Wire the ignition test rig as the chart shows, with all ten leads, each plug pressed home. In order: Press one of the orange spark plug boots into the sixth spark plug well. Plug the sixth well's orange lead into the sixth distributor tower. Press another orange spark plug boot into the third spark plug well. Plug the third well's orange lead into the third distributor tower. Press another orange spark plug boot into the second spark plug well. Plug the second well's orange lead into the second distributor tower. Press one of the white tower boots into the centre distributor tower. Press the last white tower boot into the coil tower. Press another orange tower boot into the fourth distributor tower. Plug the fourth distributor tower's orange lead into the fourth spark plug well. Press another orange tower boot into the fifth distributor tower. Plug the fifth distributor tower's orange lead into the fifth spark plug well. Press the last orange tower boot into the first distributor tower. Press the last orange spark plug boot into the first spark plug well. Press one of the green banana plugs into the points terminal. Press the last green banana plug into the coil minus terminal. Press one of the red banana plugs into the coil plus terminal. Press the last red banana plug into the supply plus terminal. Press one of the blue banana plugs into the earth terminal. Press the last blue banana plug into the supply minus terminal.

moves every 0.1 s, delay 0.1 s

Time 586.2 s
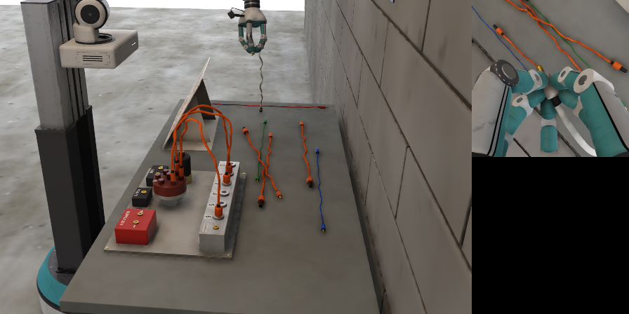C525 R513612730506591460531536588015t500483644i513496646m510511644r490510644l488496646e418511742

R493448511507500494500
R490448509507501494500
R485449504507502494500
R480450498507502494500
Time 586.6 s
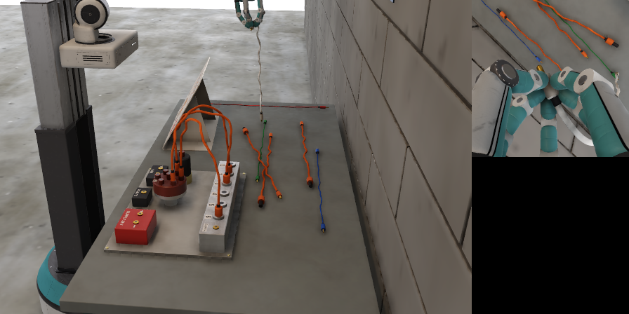C525 R510587736516594470535523591015t500483644i513496646m510511644r490510644l488496646e400501740

R473457488506503495500
R466466479506505497500
R463478471506508500500
R462489465506509502500
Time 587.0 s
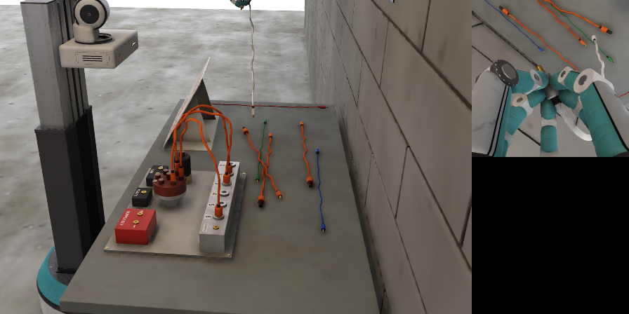C525 R500572732521595476540514591015t500483644i513496646m510511644r490510644l488496646e387496737

R462500462506510504500
R462505461506511505500t500510494i477508484
R464508461506512505500
R465509461506513504500
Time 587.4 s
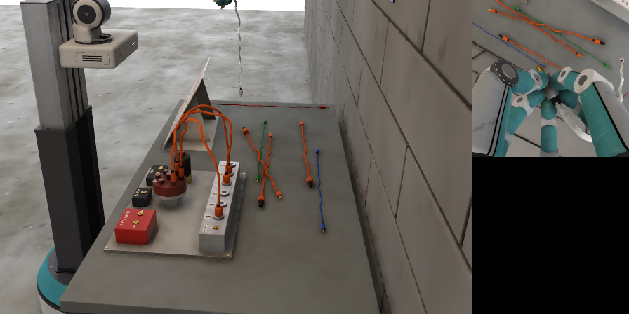C525 R484570717514597483553508585015t500483644i513496647m510511644r490510644l489496646e375494734

R466509462506513504500
R467509464506513504500
R470508467505512503500
R473507471505511503500
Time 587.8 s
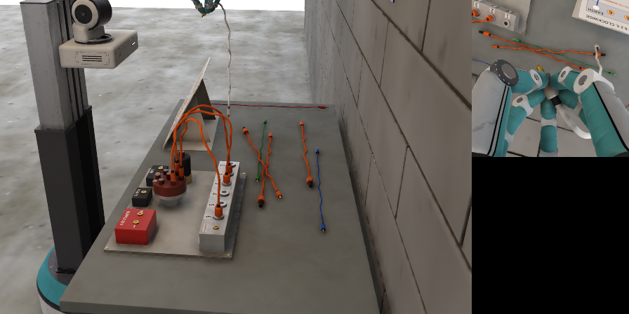C525 R470575701506599490568503573015t500483644i513496647m510511644r490510644l489496646e370493733

R476506474505510502500
R479505477504510502500
R482504480503509501500
R484504483503507501500
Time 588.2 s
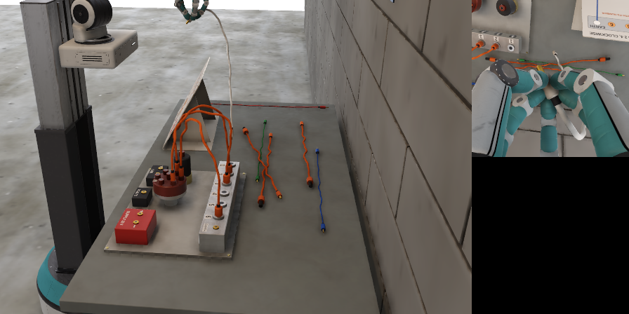C525 R458578689501600497580501561015t500483644i513496647m510511644r490510644l489496646e368493733

R487503485502505501500
R490505488502504500500
R493520490501504498500
R494537489501505495500
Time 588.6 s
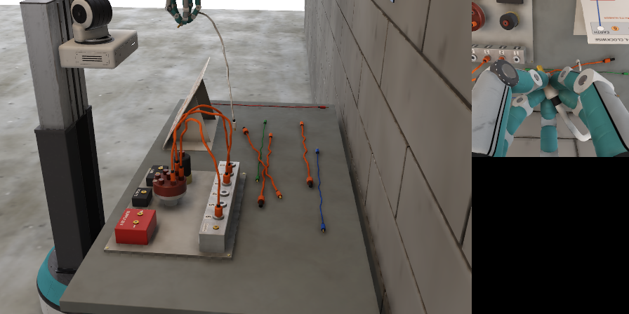C525 R454580684501600501584499555015t500483644i513496647m510511644r490510644l489496646e368493733

R492546484502506492500
R490547478502507490500
R487546473502508489500
R485544470502509488500
